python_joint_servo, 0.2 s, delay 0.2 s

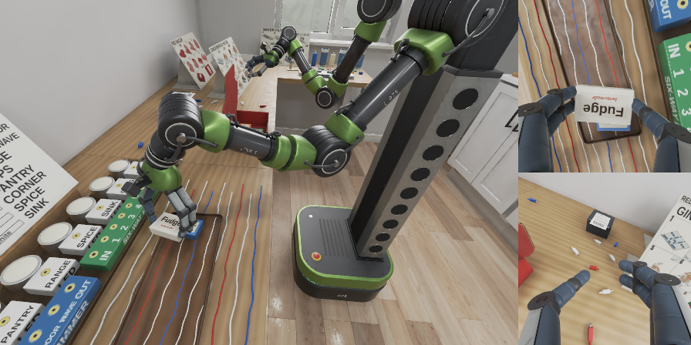R joints 38 11 123 59 -115 42, 554 -383 195, 85 3 -53, 26 -90 36, 40, tips 0 -29 146, 12 28 147, -12 28 146. L joints 25 34 84 12 -86 132, 642 501 98, -7 30 -95, 93 -32 -17, 74, tips 0 45 145, 12 -46 146, -12 -46 147. Torso joints 550. Base. Camera 436 817 506, 3 -79 -62, -100 -7 4
right.servo_j([0.660, 0.187, 2.150, 1.023, -2.015, 0.735])
right.gripper.move(0.040)
right.move_thumb(0.000, -0.029, 0.146)
right.move_index(0.012, 0.028, 0.147)
right.move_middle(-0.012, 0.028, 0.146)
left.servo_j([0.433, 0.588, 1.460, 0.210, -1.506, 2.303])
left.gripper.move(0.074)
left.move_thumb(0.000, 0.045, 0.145)
left.move_index(0.012, -0.046, 0.146)
left.move_middle(-0.012, -0.046, 0.147)
torso.move(0.550)
base.move(0.000, 0.000, 0.000)

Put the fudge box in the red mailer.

left.servo_j([0.189, 0.600, 1.621, 0.191, -1.736, 2.295])
left.gripper.move(0.060)
left.move_thumb(0.000, 0.028, 0.143)
left.move_index(0.012, -0.030, 0.145)
left.move_middle(-0.012, -0.031, 0.146)
base.move(0.000, 0.000, -0.001)
